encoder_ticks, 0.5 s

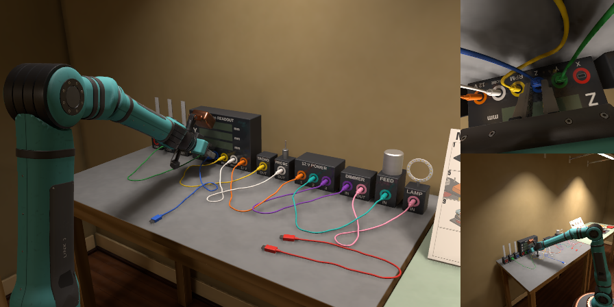R joints -39 8 111 -65 17 75, 723 462 47, 77 28 -57, -34 94 0, 16. Camera 23 -783 561, 50 80 -34, 84 -54 -3
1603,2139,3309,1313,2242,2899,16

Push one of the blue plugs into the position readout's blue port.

1608,2154,3291,1325,2239,2884,0
